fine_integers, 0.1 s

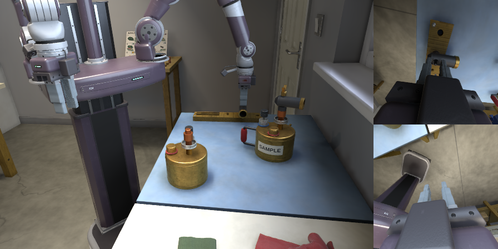R 326 -209 273, 1 0 -100, 57 -82 1, 30. L 266 500 86, -1 -1 -100, 69 -73 0, 24. Base. Camera 997 -320 486, -74 52 -42, 59 80 -5
32563,-20932,27327,29930,9389,84,2969,26633,49977,8569,29144,11594,-147,2382,0,0,0

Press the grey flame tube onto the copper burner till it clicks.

32557,-20963,27317,29937,9390,82,2969,26623,49951,8387,29159,11600,-121,2382,-11,4,0
